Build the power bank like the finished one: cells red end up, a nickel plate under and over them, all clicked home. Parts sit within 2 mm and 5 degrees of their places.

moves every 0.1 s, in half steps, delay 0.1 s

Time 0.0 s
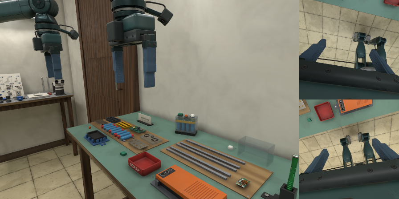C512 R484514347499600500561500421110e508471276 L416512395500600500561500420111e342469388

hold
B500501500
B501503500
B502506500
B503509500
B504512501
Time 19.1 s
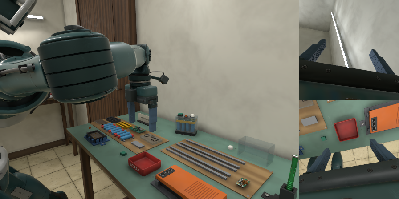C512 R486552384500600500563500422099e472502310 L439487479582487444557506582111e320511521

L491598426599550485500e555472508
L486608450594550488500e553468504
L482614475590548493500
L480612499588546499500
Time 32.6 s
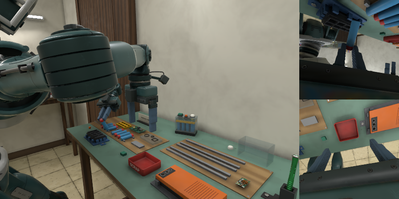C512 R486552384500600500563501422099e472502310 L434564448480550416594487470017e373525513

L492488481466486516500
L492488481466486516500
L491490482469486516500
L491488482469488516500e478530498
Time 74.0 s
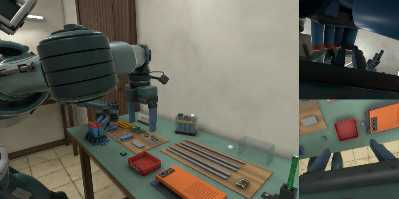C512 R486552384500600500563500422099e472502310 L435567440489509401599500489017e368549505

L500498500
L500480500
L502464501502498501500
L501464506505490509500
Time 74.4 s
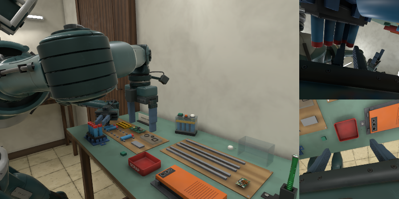C512 R486552384500600500563500422099e472502310 L435564439489509401599500489021e368549505

L501474511509480520500
L503486518513474526500
L505498522514472524500
L504506524514474524500
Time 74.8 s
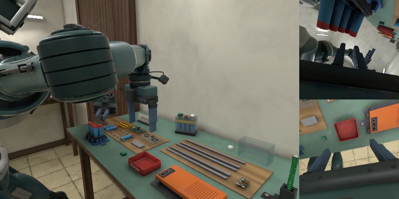C512 R486552384500600500563500422099e472502310 L436560442502516401599515504021e362544511

L503508525513474526500
L503508525513474526500e468466523
L503508525514474524500
L504508527514474524500
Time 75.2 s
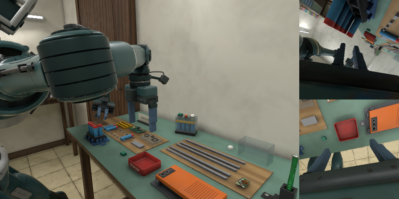C512 R486552384500600500563500422099e472502310 L436561448519529406590533528021e353536517

L504510524516474525500
L504510524513474526500
L504508524513472526500
L503508525514472524500
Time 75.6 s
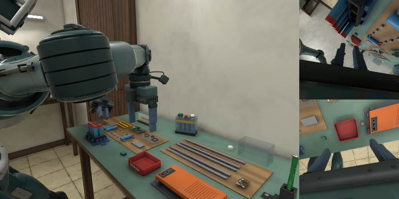C512 R486552384500600500563500422099e472502310 L437563452528541413577544546021e350531519

L503508525514474524500
L504508524513474526500
L506508525513474526500
L504508524516474525500
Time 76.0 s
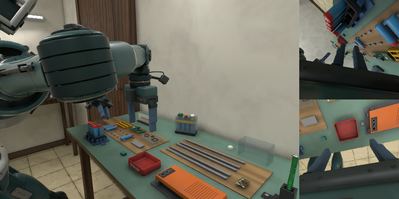C512 R486552384500600500563500422099e472502310 L438565457536555425558550564021e348523521

L504508524516474525500
L504508524513474526500
L504510524513474526500e514454501
L504508524514474524500e518452499
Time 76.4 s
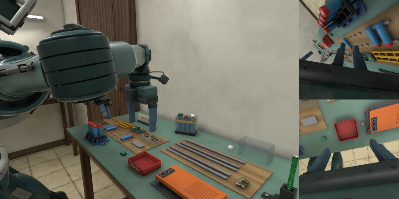C512 R486552384500600500563500422099e472502310 L439567463537569438534552579021e349514522

L504508524514474524500e521452496
L504508524513472526500
L504508524513472526500
L505508522513474526500
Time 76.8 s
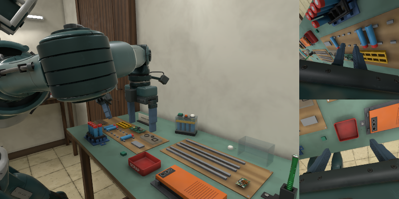C512 R486552384500600500563500422099e472502310 L440569468534581453508547588021e354504522

L504508524513474526500
L504508524514472524500
L504508524514472524500
L504510524513474526500
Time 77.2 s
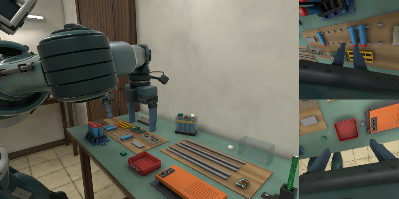C512 R486552384500600500563500422099e472502310 L440571473526591468482537591021e360497519

L504510524513474526500
L504510521514474524500
L504510521514474524500
L503516518514474527500
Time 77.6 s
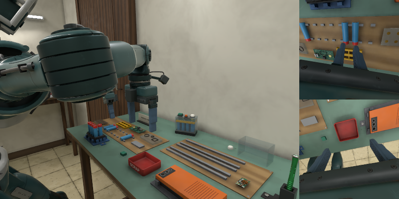C512 R486552384500600500563500422099e472502310 L441574478512598483456521588021e371492514

L503520515513474526500
L501522508514474524500
L499522504512476523500
L500514500509484515500
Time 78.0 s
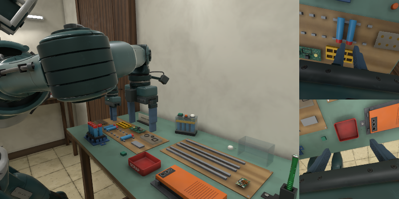C512 R486552384500600500563500422099e472502310 L442577481498600492440505580021e378491510

L500506500
hold
hold
L503506500
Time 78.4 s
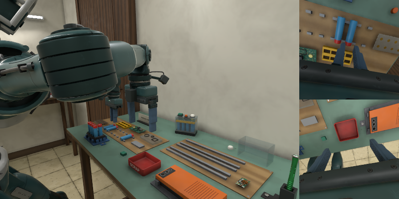C512 R486552384500600500563500422099e472502310 L441579481494600495436500577021e382491507

L504512498500502500500e507502495
L503514497e507502495
L501512498e504504498
L500518500e506512499
